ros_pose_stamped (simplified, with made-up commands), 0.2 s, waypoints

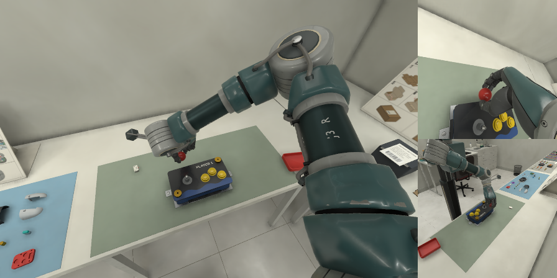R 543 -74 106, 0 0 -100, 84 -54 0, 27, tips 14 25 124, 24 66 126, 6 68 125, -10 43 55, -22 41 51. Base. Head -20 46. Camera 130 -30 607, 65 -24 -72, -34 -94 0
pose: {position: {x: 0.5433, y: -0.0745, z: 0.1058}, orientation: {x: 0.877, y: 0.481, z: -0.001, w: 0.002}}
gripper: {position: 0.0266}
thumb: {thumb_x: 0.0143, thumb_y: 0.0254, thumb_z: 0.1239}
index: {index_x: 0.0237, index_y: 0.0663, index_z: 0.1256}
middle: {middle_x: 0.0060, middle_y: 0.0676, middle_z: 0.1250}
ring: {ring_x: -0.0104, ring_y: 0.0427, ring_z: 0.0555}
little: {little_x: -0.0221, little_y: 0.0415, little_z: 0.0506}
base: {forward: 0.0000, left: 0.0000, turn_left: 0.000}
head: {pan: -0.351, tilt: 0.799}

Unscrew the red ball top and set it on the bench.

pose: {position: {x: 0.5747, y: -0.0747, z: 0.0801}, orientation: {x: 0.877, y: 0.481, z: 0.002, w: 0.003}}
gripper: {position: 0.0117}
thumb: {thumb_x: 0.0152, thumb_y: 0.0425, thumb_z: 0.1191}
index: {index_x: 0.0229, index_y: 0.0575, index_z: 0.1225}
middle: {middle_x: 0.0059, middle_y: 0.0595, middle_z: 0.1222}
ring: {ring_x: -0.0107, ring_y: 0.0430, ring_z: 0.0552}
little: {little_x: -0.0218, little_y: 0.0414, little_z: 0.0504}
